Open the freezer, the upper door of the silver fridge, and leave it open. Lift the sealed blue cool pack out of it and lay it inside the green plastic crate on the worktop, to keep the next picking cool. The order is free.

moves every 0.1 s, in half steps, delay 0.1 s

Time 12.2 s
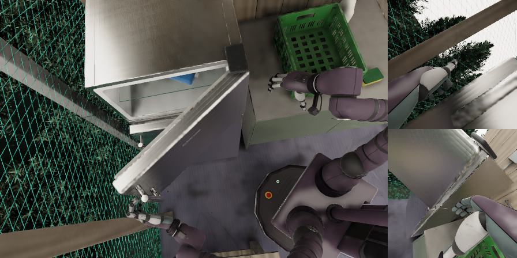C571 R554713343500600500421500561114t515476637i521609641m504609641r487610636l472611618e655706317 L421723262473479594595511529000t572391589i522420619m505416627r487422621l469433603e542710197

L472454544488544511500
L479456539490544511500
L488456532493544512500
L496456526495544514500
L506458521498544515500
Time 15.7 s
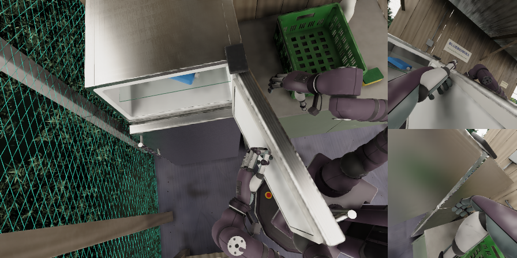C571 R555713343500600500421500561114t515476637i521609641m504609641r487610636l472611618e655706317 L536688278586526544534535413000t571391589i523420619m505418626r487422621l469433603e570706186

L431510584498472532500
L405514578500472531500m500500499
L393518573502474531500
L389522572504478530500
L389524572506482530500
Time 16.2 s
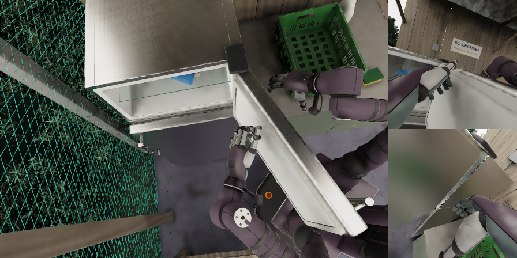C571 R555713343500600500421500561114t515476637i521609641m504609641r487610636l472611618e655706317 L527691297571545554538541417000t571391589i522420619m505416627r487422621l469433603e562705193

L388528570509486529500
L390532570511488528500
L391534567515490527500
L391538565519492526500
L390540564522494527500
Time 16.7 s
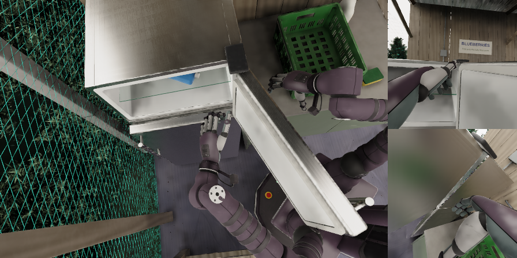C571 R555713343500600500421500561114t515476637i521609641m504609641r487610636l472611618e655706317 L500698315552555565536555425000t571391589i522420619m505416627r487422621l469433603e546707204

L391544565525496526500
L397542566527498526500
L414538559527498524500
L434530548523498519500
L460518529515498511500
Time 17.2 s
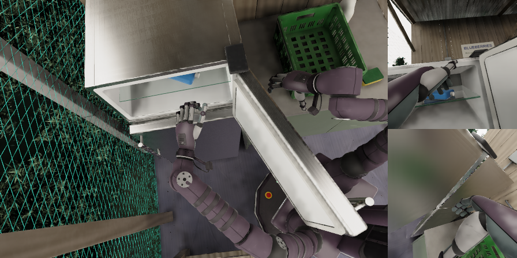C571 R554713343500600500421500561114t515476637i521609641m504609641r487610636l472611618e655706317 L479707329541552575526572435000t571391589i522420619m505416627r487422621l469433603e528716217

L483508515
hold
hold
hold
hold
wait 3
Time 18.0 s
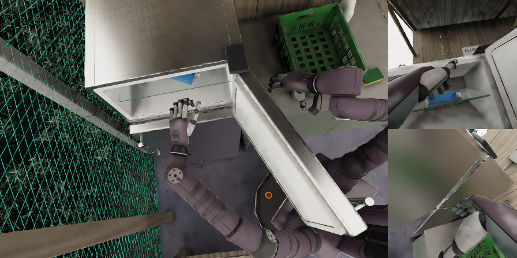C571 R555713343500600500421500561114t515476637i521609641m504609641r487610636l472611618e655706317 L471710334537548579522578442000t571391589i522420619m505416627r487422621l469433603e523719220

L501498498
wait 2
Li500497502
Lt498498498i501478510m500488507r500496503l500499501
Lt495495497i502453510m500460512r499475511l499489507
Lt493493496i504438495m499437504r497446508l495464510
Lt496495496i503453486m499437487r496431491l492444498
Lt494495497i502474484m500461482r496447480l492448486
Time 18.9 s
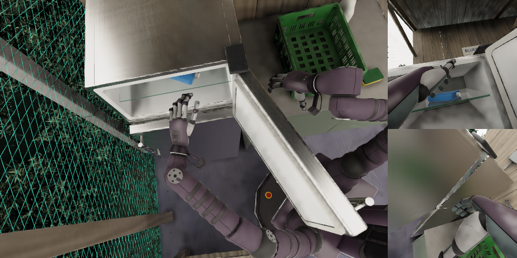C571 R555713343500600500421500561114t515476637i521609641m504609641r487610636l472611618e655706317 L471710334537548579522578442000t568388587i524383631m505387639r486405630l468425609e523719220

Li501490491m500483487
Li501493494m500492492r499492492l498490492
Li500496496m500494495l500497497
Li497514513m500514512r502510509l505506507
Li497514513m500514513r502512512l505506507
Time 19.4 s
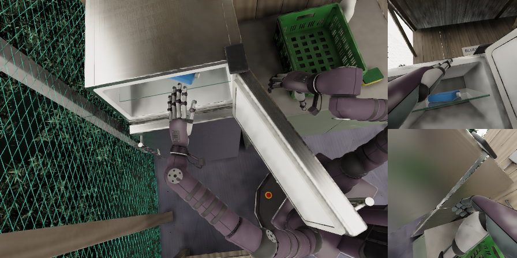C571 R555713343500600500421500561114t515476637i521609641m504609641r487610636l472611618e655706317 L471710334537548579522578442030t561381583i527341611m504331617r482339612l459365597e523719220

Li498515512m500510509r502512510l504506507
Li499510507m500507504r501508506
Lm500505502r501505503
Lm500504502r501506503
Lm500506502
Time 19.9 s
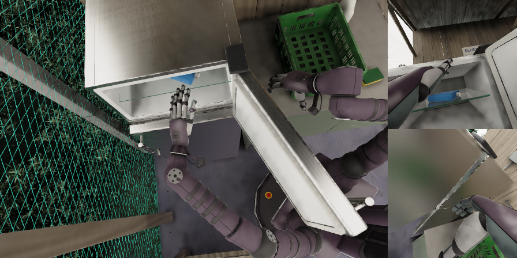C571 R555713343500600500421500561114t515476637i521609641m504609641r487610636l472611618e655706317 L471710334537548579522578442012t561381583i524361628m504348632r484355625l464371605e523719220

Lr500505502
Lm500506502
Lm500503501
hold
hold
Le492506492
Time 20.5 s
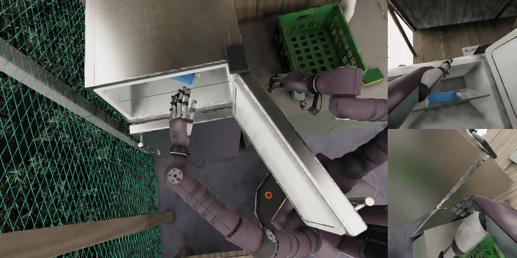C571 R555713343500600500421500561114t515476637i521609641m504609641r487610636l472611618e655706317 L471710334537548579522578442006t561381583i524363629m504357635r485362629l464372606e523719220

Le486510485
Le482514480
Le483514482
L504500499e481516482
Le481516482
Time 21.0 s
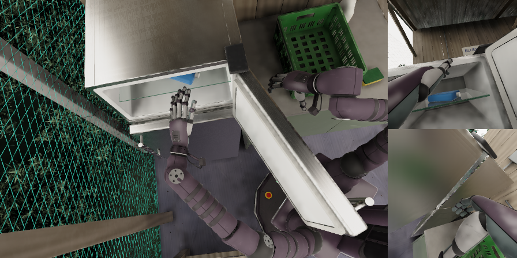C571 R555713343500600500421500561114t515476637i521609641m504609641r487610636l472611618e655706317 L471710334537548579522578442006t561381583i524363629m504357635r485362629l464372606e521721218

L504498499501500502500e480518480
Le479518483
Le479520483
Le477522483
Le478522485
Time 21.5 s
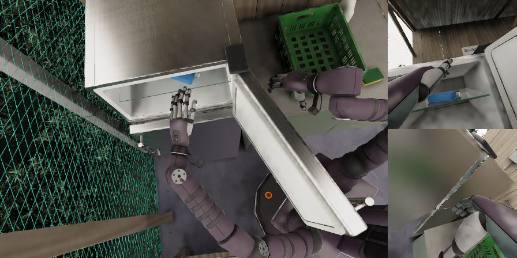C571 R555713343500600500421500561114t515476637i521609641m504609641r487610636l472611618e655706317 L471710334537548579522578442006t561381583i524363629m504357635r485362629l464372606e516725214

hold
hold
hold
hold
L499506519498496507500
L495516545496494516500
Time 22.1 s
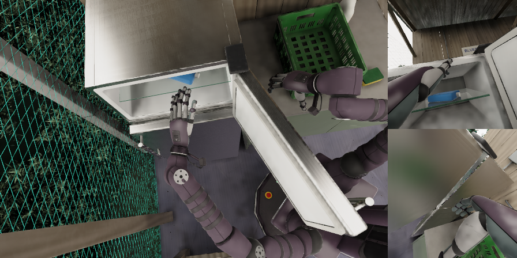C571 R555713343500600500421500561114t515476637i521609641m504609641r487610636l472611618e655706317 L471710334537548579522579442006t561381583i524363629m504357635r485362629l464372606e514727212

L490530579495488528500
L483540602495486536500
L480546613494484541500
L481548608494484541500
L484544589494486534500
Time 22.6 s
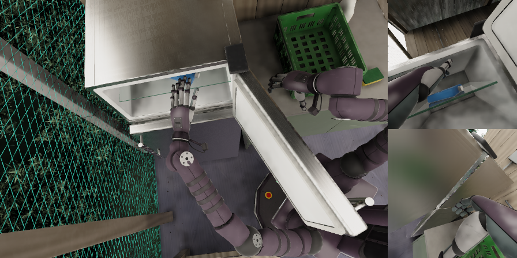C571 R555713343500600500421500561114t515476637i521609641m504609641r487610636l472611618e655706317 L468716347523556580513580441006t561381583i524363629m504357635r485362629l464372606e512729223

L488536565495488528500
L493520537
hold
hold
hold
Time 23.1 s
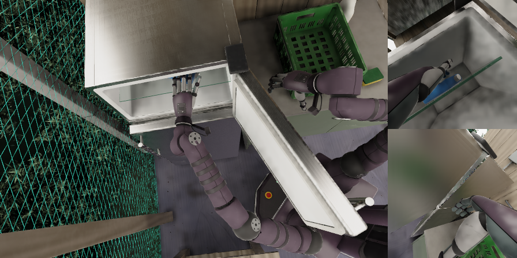C571 R555713344500600500421500561114t515476637i521609641m504609641r487610636l472611618e655706317 L464724363505562579501579438006t561381583i524363629m504357635r485362629l464372606e512731233

hold
L501518496497500503500
L498536494495500505500
L498538494495500505500
L501524496m500501500
L500516492497502503500i500505503m499506503r501504502
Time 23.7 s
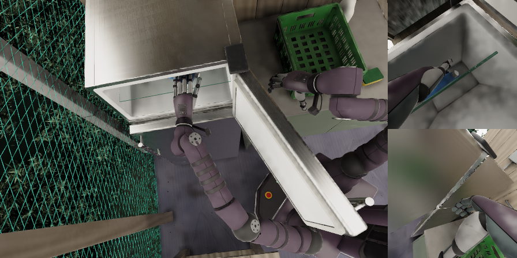C571 R555713343500600500421500561114t515476637i521609641m504609641r487610636l472611618e655706317 L464728363503563578500578437009t561381583i524360627m504355634r484360627l464372606e512732232

L499510482i501510506m500511506r501508505
L499508463494506502500i501515509m500516508r502513507
L499508442492510502500i502516509m500518509r502516508
L498512428492512500500i502516509m500518508r502516508
L499514426492510500500i501517508m500518508r502515507
